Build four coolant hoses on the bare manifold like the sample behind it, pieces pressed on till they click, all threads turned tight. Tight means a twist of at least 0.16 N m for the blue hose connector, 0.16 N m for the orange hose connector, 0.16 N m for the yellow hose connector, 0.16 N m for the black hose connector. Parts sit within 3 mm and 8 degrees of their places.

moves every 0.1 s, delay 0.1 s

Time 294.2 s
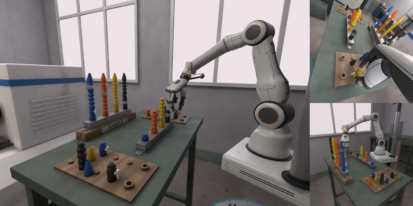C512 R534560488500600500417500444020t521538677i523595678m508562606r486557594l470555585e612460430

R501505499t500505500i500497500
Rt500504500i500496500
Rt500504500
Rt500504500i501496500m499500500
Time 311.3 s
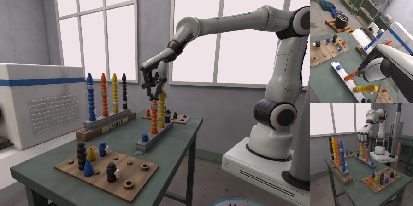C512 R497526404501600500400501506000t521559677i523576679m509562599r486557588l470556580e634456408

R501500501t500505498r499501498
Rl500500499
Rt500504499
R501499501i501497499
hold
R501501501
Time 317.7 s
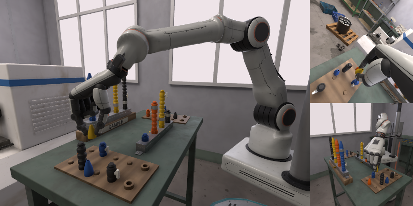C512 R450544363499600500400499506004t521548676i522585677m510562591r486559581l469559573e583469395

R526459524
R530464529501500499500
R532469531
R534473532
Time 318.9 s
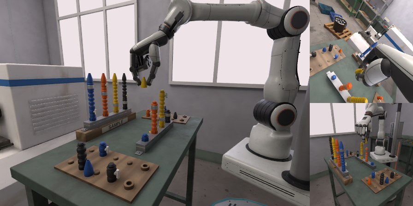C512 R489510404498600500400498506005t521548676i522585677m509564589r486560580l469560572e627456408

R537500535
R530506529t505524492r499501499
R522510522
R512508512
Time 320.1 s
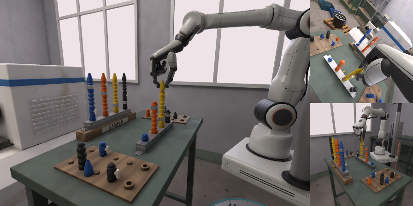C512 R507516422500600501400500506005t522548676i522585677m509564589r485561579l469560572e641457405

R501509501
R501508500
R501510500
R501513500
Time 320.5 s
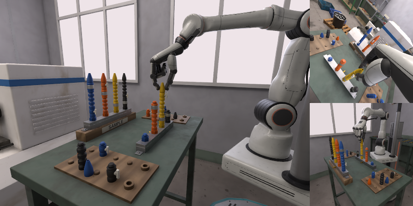C512 R507518422500600501400500506005t522548676i522585677m509564589r485561579l469560572e642457405

R501515501t502524492
R501515501
hold
hold
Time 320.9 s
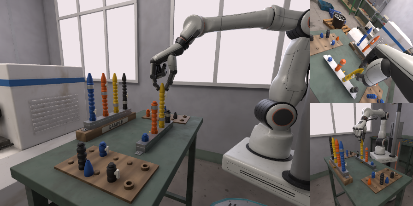C512 R507518422499600501400499506005t522548676i522585677m509564589r485561579l469560572e642457405

R501508500
R501502500
R501499501
R501497501
hold
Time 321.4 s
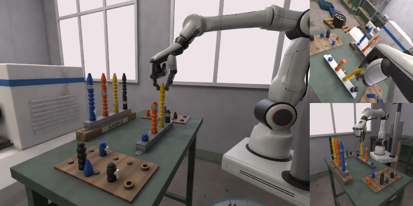C512 R507518422500600501400500506005t522548676i522585677m509564589r485561579l469560572e641458405

hold
Rt501519494i503482494
R501499500t500506498i501494498
Rt500499500i500501500
R501497501t500499500i500501500
R501485501t500498500i500501500
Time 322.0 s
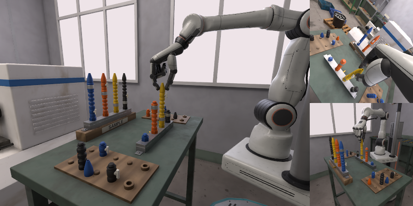C512 R507518422500600501400500506008t522546676i522587677m509564589r485561579l469560572e641457405

R501472502500499500500t500498500i500502500
R499468510500497500500t500493500i499506500m500500503r500499502l500499502
R495474520500494500500t500492500i499506500m500499507r500498506l501497504
R491492534499491500500i499505500m500499505r500498505l501497508
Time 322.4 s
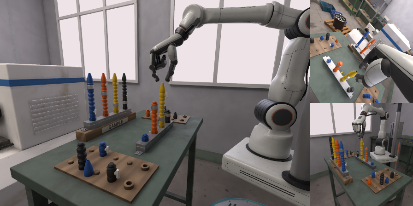C512 R506507425500600501400500503014t522542676i522591677m509563591r485560581l468559573e640457405

R489510544499489500500m500499509r500498509l501499504
R488522548500489499500i500501500m500501506l500500502
R489525547500489500500m500501506r500499507l501500502
R490528545500488501500m500500503r500500503
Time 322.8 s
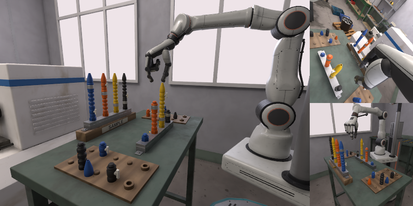C512 R500511443501600501401501486020t522538676i522595678m509562600r486557590l469557579e627456408

R490530545500488501500t499500500m500500503r500500503l501500502
R490531543500488500500i499500500m500500503l500500502
R490532542501488500500m500500503l500500502
R490533540501489501500l500500502
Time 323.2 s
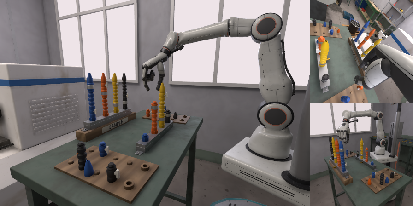C512 R495525462500600500405500468020t521537676i522596678m509562603r486557594l469557582e612458418

R491533539500489501500
R491534539500488500500l501499501
R492535537501489500500l501499501
R494532530501490501500l501499501
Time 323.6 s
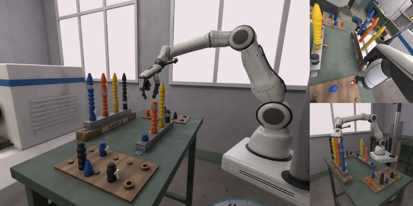C512 R491538477500600500412500453020t521537676i521596678m509562605r486557594l469556583e597465432

R496525519500493501500
R498514510500496500500
hold
R501498499501500501500
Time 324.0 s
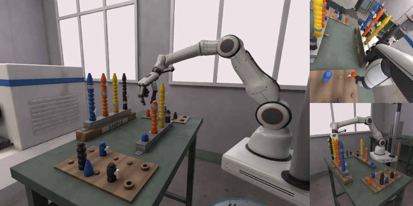C512 R488549487500600500418500443020t521537676i521596678m509562605r486557594l470555584e589472442

hold
hold
R501513500
R501525499501501500500
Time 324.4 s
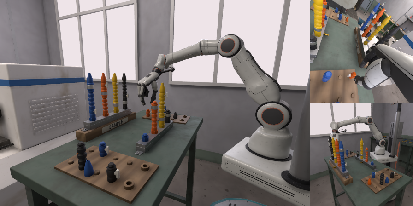C512 R488549486499600500417500444020t521537676i521596678m509562605r486557594l470555584e589472441

R501529499
R502523499t500501500i500498500
R502517500500500500500t500504500i500496500
R501511500
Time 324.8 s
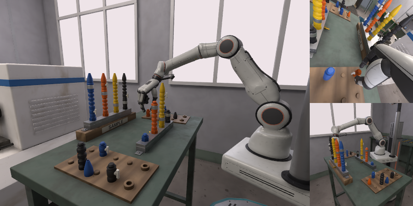C512 R488561486500600501417500444019t521538676i521595678m509562605r486557594l470555584e588473442

R501505500i500496500
Rt500503500i500496500
Ri500496500
Rt500503500i500496500
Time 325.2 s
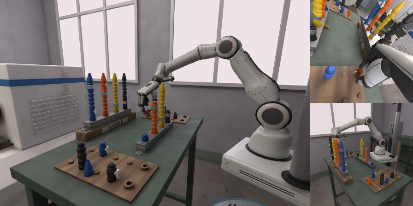C512 R488563486500600501417501444013t521542676i522590678m509562605r486557594l470555584e588473442

Rt500503500i500496500
Ri500496500
Rt501503499i501496499
Rt501514496i502486495m500500497r500500497l501501498
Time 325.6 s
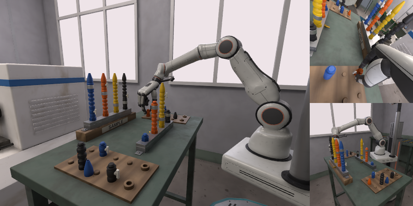C512 R488563486500600501417501444010t521544676i522587678m509562605r486557594l470555584e588473442

Rt502524492i504477491m500499495r500500496l501501496
Rt502527491i504475490r500500496
Rt503527491i504475491m500500495r500500496l501501496
Rm500500495r500500496l501501497
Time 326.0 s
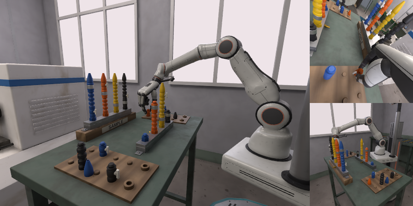C512 R488563486500600501417501444007t521545676i522585677m509562601r486557590l470556581e588473442

R501499499r500501496l500501497
Rt504527491m500500496r500501496l500501497
Rm500500496r500501496l500501497
hold
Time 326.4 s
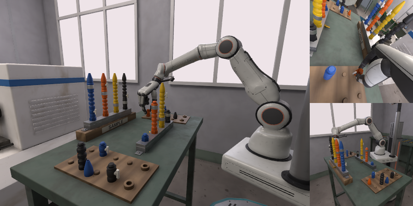C512 R488563486500600501417501444007t520546676i522585677m509562596r486558586l470558577e588473442

Rt505526491m500500496r500501496l500501497
hold
R501491499m500501497r500501497l500501498
R501478499m500502498r499502498
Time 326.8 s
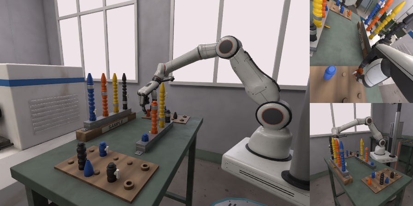C512 R488563486500600501417501444007t521546676i522585678m510562591r486559581l469559573e588473442

R500463498500501500500
R499453495500502500500
R496448490500502500500
R494448485500502500500
